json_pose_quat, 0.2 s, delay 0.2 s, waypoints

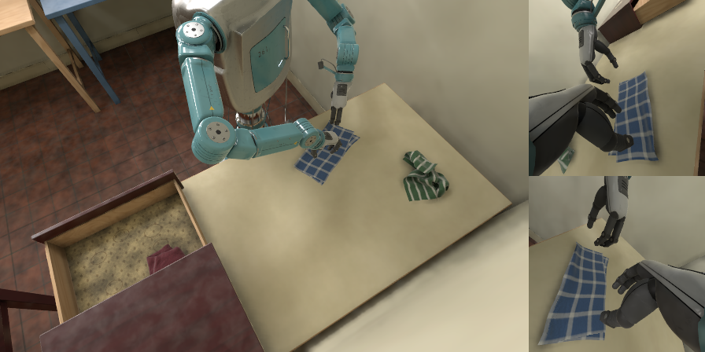R 445 -122 114, 0 0 -100, 49 87 0, 48, tips 15 15 124, 21 78 126, 4 78 126. L 391 47 113, 0 0 -100, -52 86 0, 48, tips 15 -15 124, 21 -79 126, 4 -78 126. Base. Camera 629 -681 1005, -30 36 -89, 81 59 -3
{"right": {"position": [0.445, -0.122, 0.114], "rotation": [0.000, -0.252, -0.968, 0.000], "gripper": 0.048, "thumb": [0.015, 0.015, 0.124], "index": [0.021, 0.078, 0.126], "middle": [0.004, 0.078, 0.126]}, "left": {"position": [0.391, 0.047, 0.113], "rotation": [0.002, 0.268, -0.963, 0.000], "gripper": 0.048, "thumb": [0.015, -0.015, 0.124], "index": [0.021, -0.079, 0.126], "middle": [0.004, -0.078, 0.126]}, "base": [0.000, 0.000, 0.000]}

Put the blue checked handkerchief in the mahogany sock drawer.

{"right": {"position": [0.453, -0.096, 0.108], "rotation": [0.000, -0.176, -0.984, 0.001], "index": [0.021, 0.078, 0.125], "middle": [0.004, 0.078, 0.125]}, "left": {"position": [0.386, 0.022, 0.107], "rotation": [0.002, 0.192, -0.981, 0.000]}, "base": [0.000, -0.001, 0.000]}
